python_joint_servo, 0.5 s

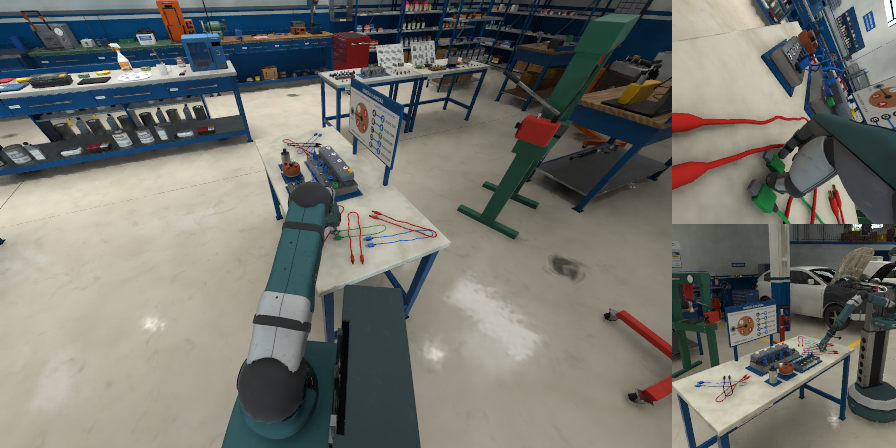R joints 94 62 81 -4 -25, 15 -678 815, -26 -8 -96, 28 -96 0, 14, tips 15 26 124, 15 67 125, 6 43 74. Torso joints 673. Base. Head -85 45. Camera -53 92 1628, 6 -71 -70, -100 -9 0
arm.servo_j([1.635, 1.086, 1.420, -0.062, -0.445])
arm.gripper.move(0.014)
arm.move_thumb(0.015, 0.026, 0.124)
arm.move_index(0.015, 0.067, 0.125)
arm.move_middle(0.006, 0.043, 0.074)
torso.move(0.673)
base.move(0.000, 0.000, 0.000)
head.move(-1.483, 0.783)

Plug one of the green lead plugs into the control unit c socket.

arm.servo_j([1.636, 1.080, 1.431, -0.065, -0.446])
arm.gripper.move(0.003)
arm.move_thumb(0.015, 0.034, 0.124)
arm.move_index(0.015, 0.059, 0.125)
head.move(-1.485, 0.783)
